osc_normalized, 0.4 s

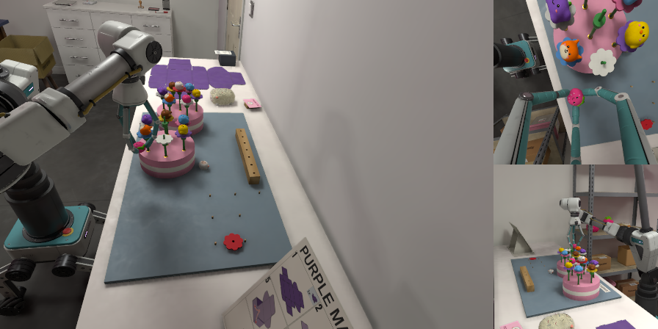R 494 -230 169, 0 0 -100, 73 -68 0, 29, tips 0 -20 199, 18 11 199, -19 11 199. Base. Camera 642 -926 652, 20 76 -62, 98 -18 11

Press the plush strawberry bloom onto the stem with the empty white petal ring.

[0.234, 0.203, 0.143, 0.011, -0.005, 0.861, 0.84, 0.000, 0.000, 0.000, 0.000, 0.000, 0.000, 0.000, 0.000, 0.000, 0.000, 0.000, 0.000]
